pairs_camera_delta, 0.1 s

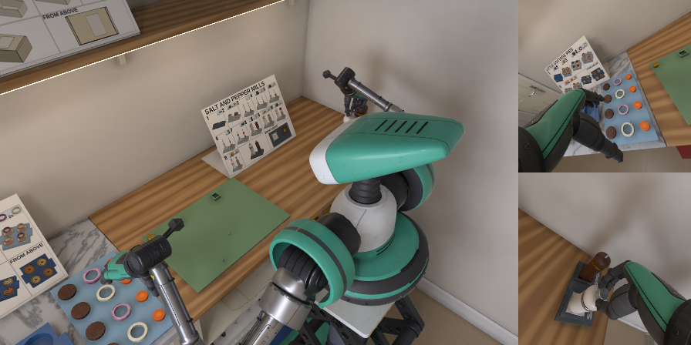R 388 -256 1601, 0 76 65, 75 -43 50, 19, tips 15 29 124, 23 62 125, 6 62 125, -10 43 56, -22 42 51. L -297 265 915, 0 76 66, 88 31 -36, 96, tips 15 12 123, 21 -106 124, 4 -106 125, -13 -107 122, -28 -104 102. Base. Camera 1037, 0 -76 -65

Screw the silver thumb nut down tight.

R: position x=+0 y=+0 z=+0 rotation rx=+0.0 ry=+0.0 rz=+0.0 grip=+3 thumb thumb_x=+0 thumb_y=-2 thumb_z=+0 index index_x=+0 index_y=+1 index_z=+0 middle middle_x=+0 middle_y=+1 middle_z=+0 ring ring_x=+0 ring_y=+0 ring_z=+0 little little_x=+0 little_y=+0 little_z=+0 | L: position x=+0 y=+0 z=+0 | base forward=+0 left=+0 turn_left=+0.0
